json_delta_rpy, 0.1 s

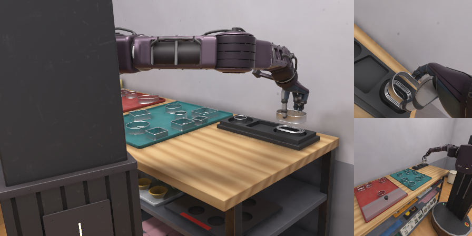R 9 -697 94, 0 0 -100, 27 -96 0, 57, tips 13 5 105, 20 74 105, 5 74 105, -8 35 47, -18 35 43. Base. Camera -840 76 428, 87 -39 -29, -43 -90 -5

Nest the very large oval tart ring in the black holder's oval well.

{"arm": {"position": {"x": 1.3, "y": 0.1, "z": -6.8}, "rotation": {"roll": 0.1, "pitch": 1.5, "yaw": 0.5}, "grip": 0.52}}
